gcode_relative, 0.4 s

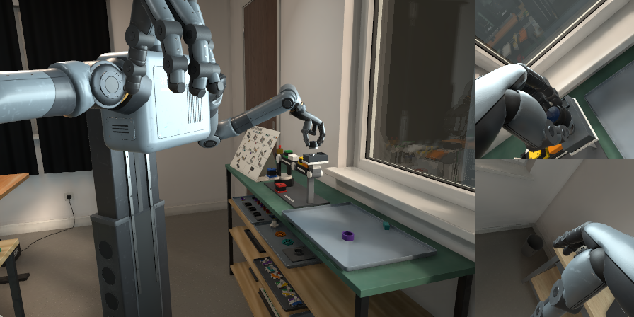R 455 -441 521, 0 0 -100, 98 -18 0, 96, tips 17 -13 122, 29 106 123, 6 107 125, -18 107 121. L 302 600 284, -1 1 -100, -72 -70 0, 28, tips 17 -25 123, 26 -70 125, 6 -69 125, -13 -42 57. Base. Camera 696 -714 515, -48 85 -21, 87 49 -2

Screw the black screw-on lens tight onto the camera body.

T2 G91 G1 X-0.7 Y0.5 Z-3.2 A0.0 B-0.2 C-0.2 S13.5
